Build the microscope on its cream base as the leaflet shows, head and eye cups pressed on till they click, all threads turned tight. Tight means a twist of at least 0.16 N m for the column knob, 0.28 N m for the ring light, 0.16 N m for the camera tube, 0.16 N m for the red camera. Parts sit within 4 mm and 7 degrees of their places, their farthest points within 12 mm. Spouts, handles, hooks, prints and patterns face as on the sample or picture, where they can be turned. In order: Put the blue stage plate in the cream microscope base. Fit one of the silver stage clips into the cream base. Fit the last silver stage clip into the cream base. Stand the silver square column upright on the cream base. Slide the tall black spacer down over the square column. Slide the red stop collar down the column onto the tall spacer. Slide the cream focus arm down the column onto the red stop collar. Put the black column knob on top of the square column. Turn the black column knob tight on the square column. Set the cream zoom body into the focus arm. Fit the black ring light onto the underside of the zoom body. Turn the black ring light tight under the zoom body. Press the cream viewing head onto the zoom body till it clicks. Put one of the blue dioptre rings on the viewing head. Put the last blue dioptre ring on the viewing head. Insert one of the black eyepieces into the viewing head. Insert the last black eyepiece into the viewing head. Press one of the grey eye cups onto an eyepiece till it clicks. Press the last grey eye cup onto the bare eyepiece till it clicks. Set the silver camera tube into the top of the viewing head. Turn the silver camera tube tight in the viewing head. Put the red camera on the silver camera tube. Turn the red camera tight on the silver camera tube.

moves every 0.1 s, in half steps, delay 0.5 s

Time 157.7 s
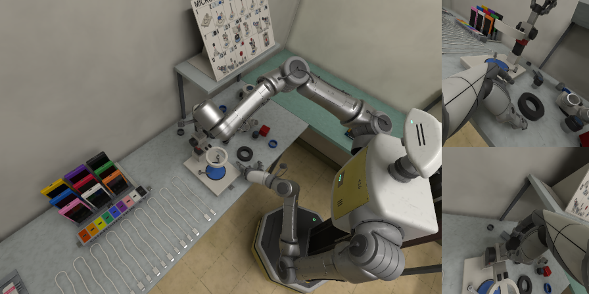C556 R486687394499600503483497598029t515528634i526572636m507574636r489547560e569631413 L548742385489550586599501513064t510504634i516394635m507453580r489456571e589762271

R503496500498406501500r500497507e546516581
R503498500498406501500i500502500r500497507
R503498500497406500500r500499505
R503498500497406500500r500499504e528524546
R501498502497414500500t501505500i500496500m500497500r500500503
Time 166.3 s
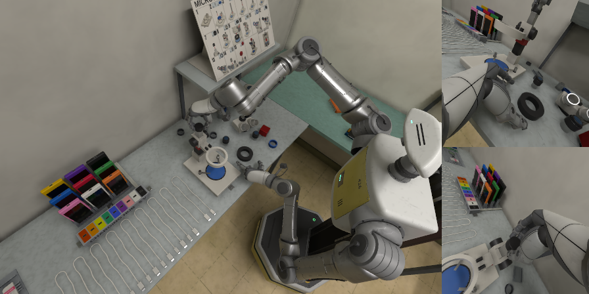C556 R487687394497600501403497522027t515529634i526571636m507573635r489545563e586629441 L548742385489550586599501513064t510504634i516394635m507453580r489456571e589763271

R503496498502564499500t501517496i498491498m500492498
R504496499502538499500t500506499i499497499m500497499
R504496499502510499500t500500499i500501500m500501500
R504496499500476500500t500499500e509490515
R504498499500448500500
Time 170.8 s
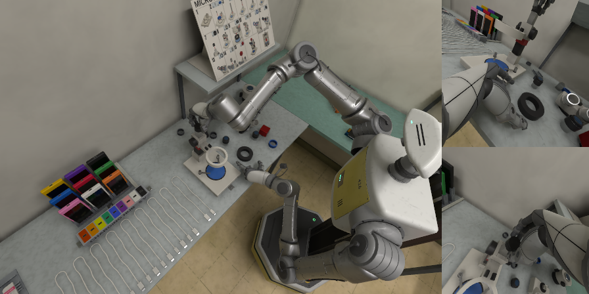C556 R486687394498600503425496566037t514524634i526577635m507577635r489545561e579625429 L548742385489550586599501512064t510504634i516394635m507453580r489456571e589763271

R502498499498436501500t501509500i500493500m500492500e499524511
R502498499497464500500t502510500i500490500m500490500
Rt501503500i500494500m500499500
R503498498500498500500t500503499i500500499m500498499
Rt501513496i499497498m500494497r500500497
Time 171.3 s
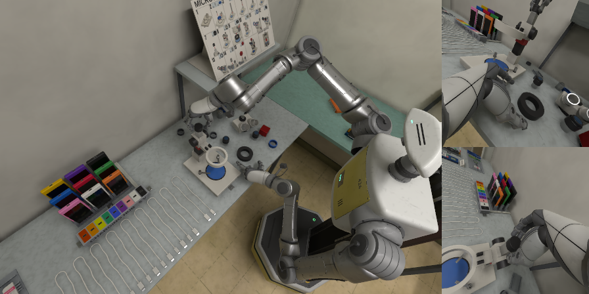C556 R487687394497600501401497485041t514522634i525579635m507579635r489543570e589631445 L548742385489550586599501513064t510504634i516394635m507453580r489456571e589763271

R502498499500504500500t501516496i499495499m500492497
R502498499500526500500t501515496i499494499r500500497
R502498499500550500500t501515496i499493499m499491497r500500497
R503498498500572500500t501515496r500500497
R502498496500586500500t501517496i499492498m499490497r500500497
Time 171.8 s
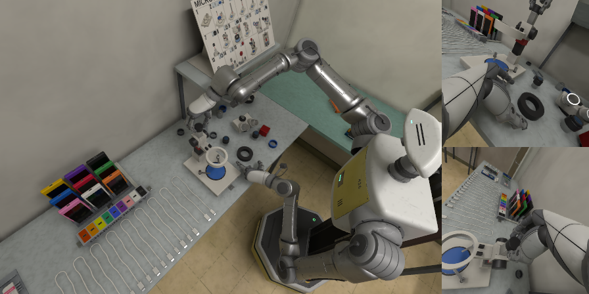C556 R487687394497600499410497456030t515527635i526573636m507574636r489543571e589634447 L548742385489550586599501513064t510504634i516394635m507453580r489456571e589763271

R502498496501592502500t501519495i499491498r500501497e469472448
R500498497501594502500t502520494m500489496r500501497
R500498497501594502500t501520494r500501497
R502498499500594500500t501520494r500501497e451486411
R502498499502594499500t501520494
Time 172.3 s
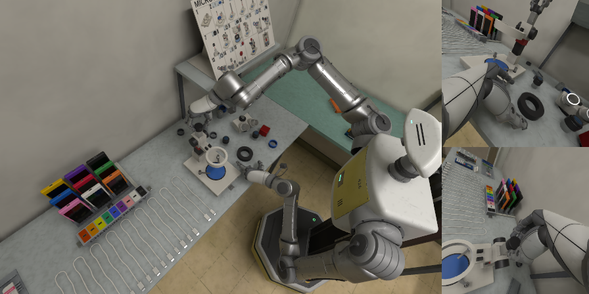C556 R487688394497600500402497480028t515529634i526573635m507574635r489544567e589630445 L548742385489550586599501513064t510504634i516394635m507453580r489456571e589763271

R503498498502592499500t501520494r500501499
R503498498502580499500t501520494r500501499
R503498498502564499500t501515496i499493498m500492497
R504496499502538499500t500505499i500498499m500497499
R504496499502508499500t500499500i500501500m500501500r500499501e492502481
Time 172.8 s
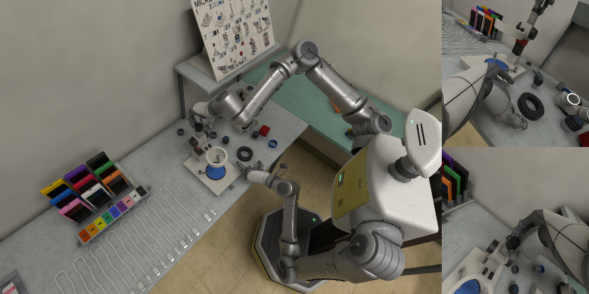C556 R487688394497600501427497568028t515529634i526573635m507573635r489545562e580624429 L548742385489550586599501513064t510504634i516394635m507453580r489456571e589763271

R504496499502476499500e509490515
R506498501500450500500i500501500m500501500
R506500501500428500500t500499500i500501500
R504500502499414498500t500497500i500503500m500503500e540496583
R503500500499408498500t499494500i500505500m500505500r500499503
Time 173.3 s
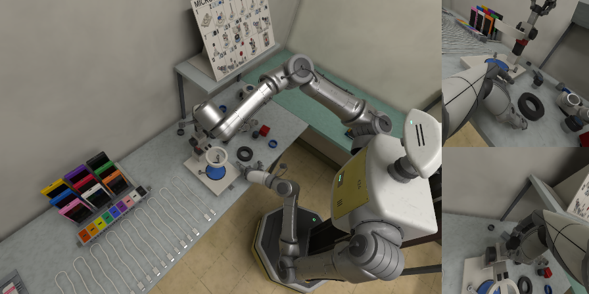C556 R486688394499600503480497598028t515529634i526573635m507574635r489546560e571627410 L548742385489550586599501513064t510504634i516394635m507453580r489456571e589763271

R503498500498406501500t499495500m500504500r500499506
R503498500498406501500r500499506e544520580
R503498500499406498500i499500500r500499506
R503498500499406498500r500499504
R502498499497408500500t500503500i500498500m500498500r500500503
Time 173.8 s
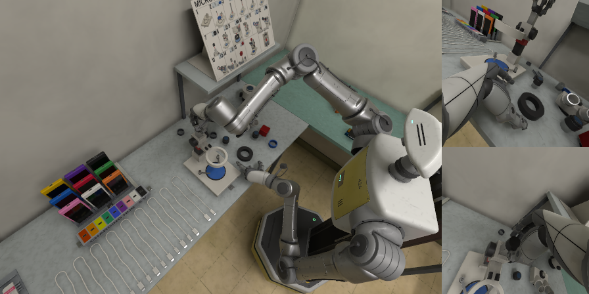C556 R487687394498600504444496583033t515527634i526576635m507576636r489545561e577624424 L548742385489550586599501512064t510504634i516394635m507453580r489456571e589762270

R502498499497420500500t501506500i500495500m500494500r500500502e508530527
R502498499498436501500t502509500i500492500m500491500
R502496499498462501500t502510500i500490500
R502498499t500499500i500495500m500500499
Rt500504499i500499499m500496498
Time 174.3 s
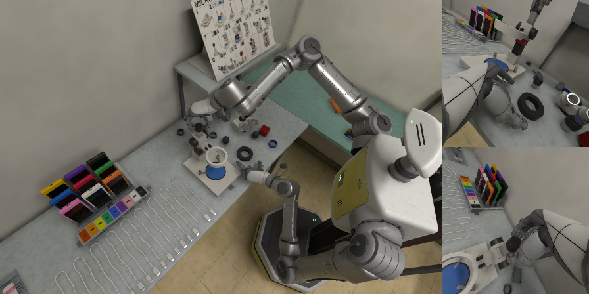C556 R487688394498600502400497502042t514522634i525580635m507580636r489543570e588628443 L548742385489550586599501513064t510504634i516394635m507453580r489456571e589763271

Rt501513496i499496498m500492497r500501497
R502498499498504501500t502517495i499494498m500491497r500500497
R502498499500526500500t501516496r500500497e501484492
R503498498500552500500t501515496r500500497
R502498496500572500500t501515496i499493498m499491497r500500497
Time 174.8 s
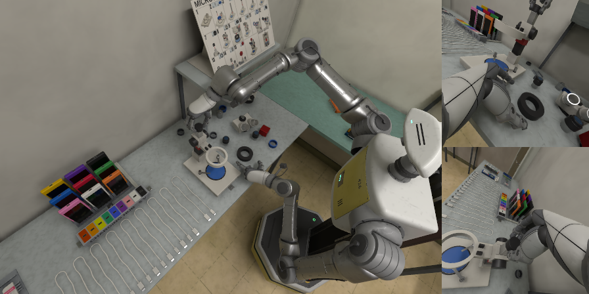C556 R487687394497600500410497456030t515527635i526573636m507574636r489543571e589634447 L548742385489550586599501513064t510504634i516394635m507453580r489456571e589763271

R502498496500586500500t501516496m499490497r500500497
R502498496501592502500t502519495i498492498m500489497r500501497e469474448
R502498499501592502500t502521494i498491498m500488496r500501497
R503498498501594502500t502521494r500501497e455480423
R502498499502594499500t502521494r500501497
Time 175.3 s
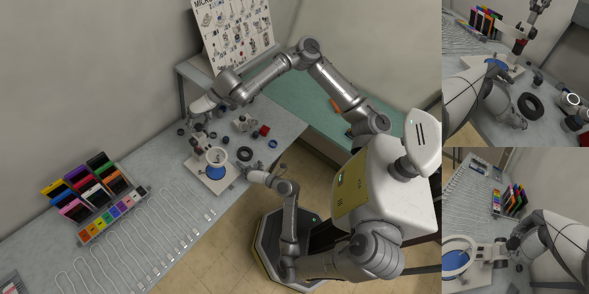C556 R487688394497600500403497474028t515529634i526572635m507574635r489544568e590630446 L548742385489550586599501513064t510504634i516394635m507453580r489456571e589763271

R502498499502594499500t502521494
R503498498502590499500t502521494r500501499e449506403
R503498498502580499500t502521494r500501499
R503498498502564499500t501516496i499493498m500491497
R506496498502538499500t500505499i500498499m500497499
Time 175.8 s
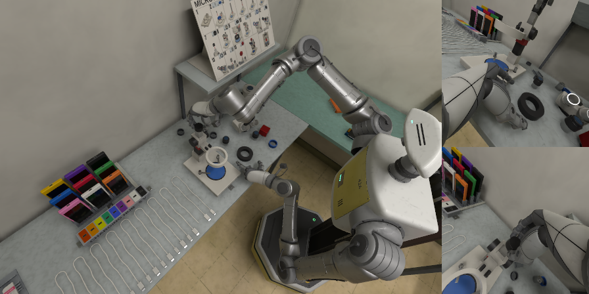C556 R487688394497600501411497546028t515529634i526572635m507573635r489545563e583624433 L548742385489550586599501513064t510504634i516394635m507453580r489456571e589762271

R504496499502510499500t500499500i500501500m500501500r500499501
R506496501500476500500
R506498501500446500500t500499500i500501500
R504498502500424500500m500501500e535486571
R503500500500410500500t500498500i500502500m500503500
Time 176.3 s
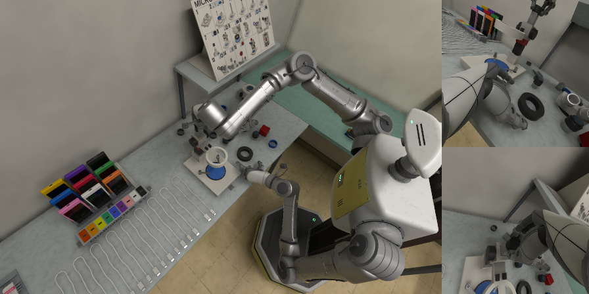C556 R486688394499600503472497596028t515529634i526572635m507573635r489546560e572625411 L548742385489550586599501513064t510504634i516394635m507453580r489456571e589762271

R503500500500404500500t499495500i500505500m500505500r500499503
R503500500499402498500r500499506e546516588
R503498500497402500500r500498507
R504498499497404500500t500499500r500499506
R504498499498404501500r500500504e530526555
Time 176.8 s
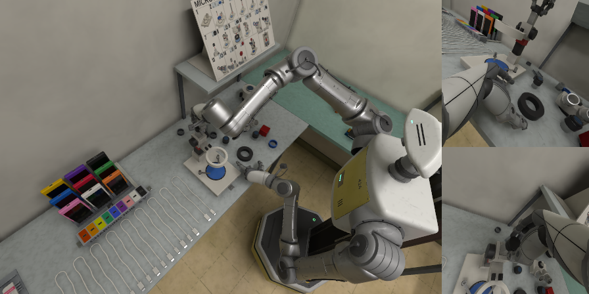C556 R487688394498600503450496586032t515526634i526574635m507575636r489545561e576623419 L548742385489550586599501512064t510504634i516394635m507453580r489456571e589762270

R503498500498404501500t500503500i500499500m500498500r500500503
R500496500498416501500t501506500i500495500m500494500
R499498498498432501500t501509500i500492500m500491500
R500498497497462500500t502510500i500490500
R502498499497486500500t500499500i500495500m500494500
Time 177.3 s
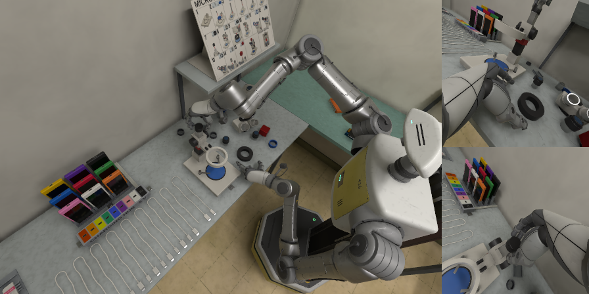C556 R487688394498600502401497515042t514522634i526579635m507580636r489543568e587627441 L548742385489550586599501512064t510504634i516394635m507453580r489456571e589763271

R503498498t500504499i499499500m500497499
Rt501513496i498496498m500493497r500501497
R503498498500506500500t502523493i498492497m500490495r500500497
R502498499500526500500t503532489i498486495m499485493r500500497
R502498499500548500500t503533488i498485495m499484493r500500497
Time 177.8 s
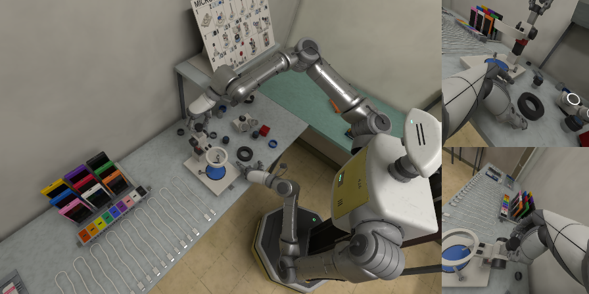C556 R487688394497600499413497451030t515527635i526573636m507573636r489543571e589634447 L548742385489550586599501513064t510504634i516394635m507453580r489456571e589763271

R503498498500570500500t503533488i498484495m499483493r500500497
R502498496501582502500t503532488r500500497e489464466
R502498496501588502500t503532488r500501497
R502498496501590502500t503532488r500501497
R500498497500590500500t503532488r500501497e460478430
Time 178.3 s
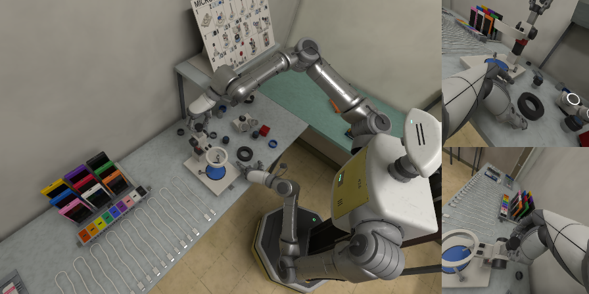C556 R487688394497600499410497457027t515529634i526572635m507572635r489543568e589633447 L548742385489550586599501513064t510504634i516394635m507453580r489456571e589763271

R502496499500586500500t503532488r500501497
R503496498503564500500t503532488
R503498498503544500500t503532488r500501499
R504496499502534499500t503532488r500501499
R504496499502532499500t502532488
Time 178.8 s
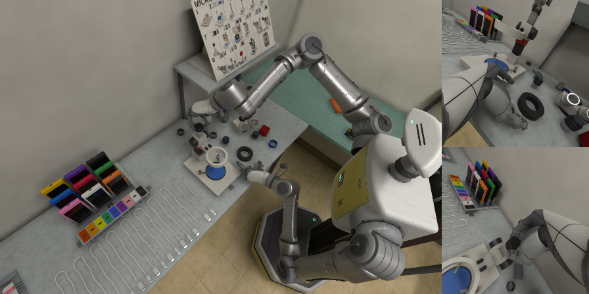C556 R487688394497600501404497529027t515529634i526572635m506572635r489545564e586624438 L548742385489550586599501513064t510504634i516394635m507453580r489456571e589763271

R503498498502530499500t502532488
R503496498500530500500t502532488
R504496499500532500500t502532488e482502464
R504496499501530502500t502532488
R503498498501518502500t502532488
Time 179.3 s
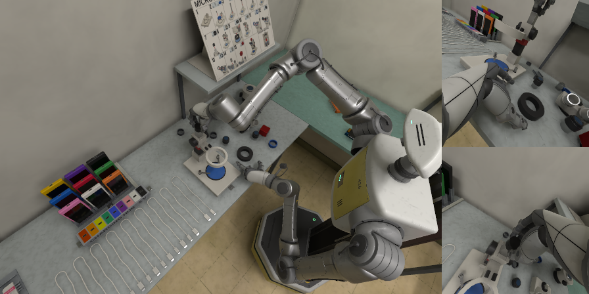C556 R487688394497600502434497575027t515529634i526572635m506572635r489546561e579622424 L548742385489550586599501513064t510504634i516394635m507453580r489456571e589763271

R504498499500508500500t502532488
Rt502532488
Rt502532488
R503498498502506499500t502532488
R503498498500518500500t502532488
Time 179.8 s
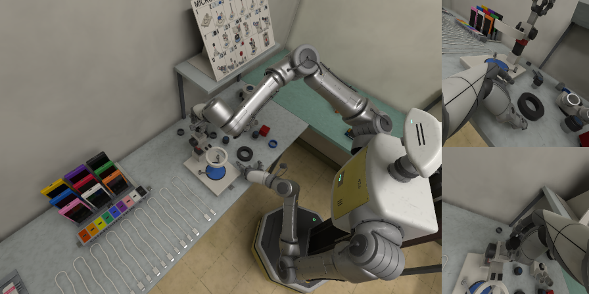C556 R487688394498600503456497590027t515529634i527572635m507572635r489546560e575622416 L548742385489550586599501513064t510504634i516394635m507453580r489456571e589762271

R503498498500530500500t502532488
R504498499500524500500t502532488
Rt502532488
Rt502532488
R502498499t502532488i496483495
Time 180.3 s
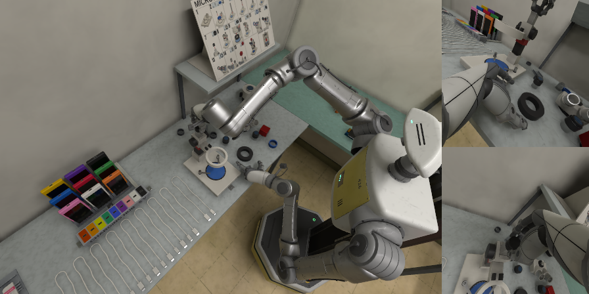C556 R487688394499600503459496591027t515529634i527572635m507572635r489546560e574622415 L548742385489550586599501513064t510504634i516394635m507453580r489456571e589762270

Rt502532488
R502498499500506500500t502532488
R502498499500518500500t502532488
R502498499501530502500t502532488
R503498498501524502500t502532488
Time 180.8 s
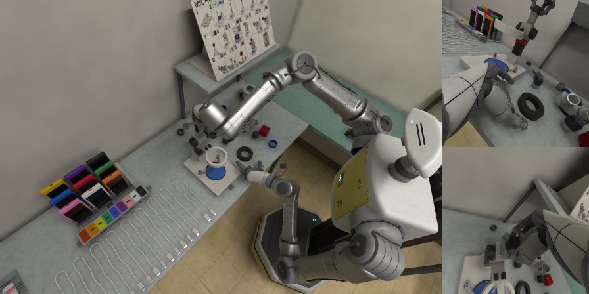C556 R487688394499600503471497596027t515529634i527572635m506572635r489546560e573623412 L548742385489550586599501513064t510504634i516394635m507453580r489456571e589762270

Rt502532488
Rt502532488i496485495
Rt502532488
Rt501525492i497488496m500487495
R504496499t500509498i499496499m500495499
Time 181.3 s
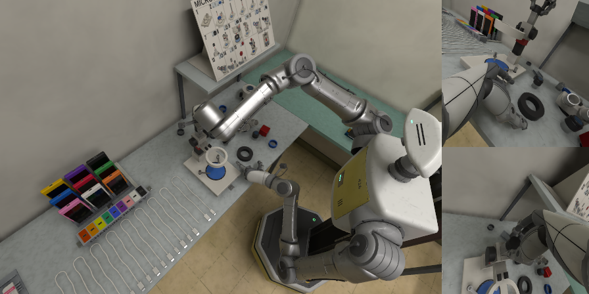C556 R486688394499600504483496599026t515529634i527571635m506572635r489546560e571625409 L547742385489550586599501513064t510504634i516394635m507453580r489456571e589762270

R504494499499498498500t500499500i500501500m499500500
R504496499499478498500m500501500e508492514
R506498501500456500500t501505500i498498500m501497499r500497511
R506498501501446502500t501514498i498493499m501492498r500497509
R504498502500448500500t502522494i497489497m500489496r500499504
R503500500500466500500t502524493i498486496m500489496r500500497
